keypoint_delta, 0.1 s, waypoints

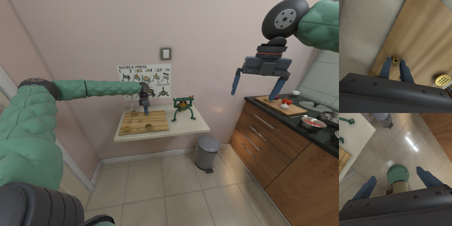R 301 170 383, 0 100 0, 91 0 -41, 110. L -193 508 782, 0 100 0, 45 0 -90, 24. Camera 533, 0 55 83, 100 0 0

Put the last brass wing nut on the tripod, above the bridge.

R500500500500500500500500500 L499500500492500522513500479
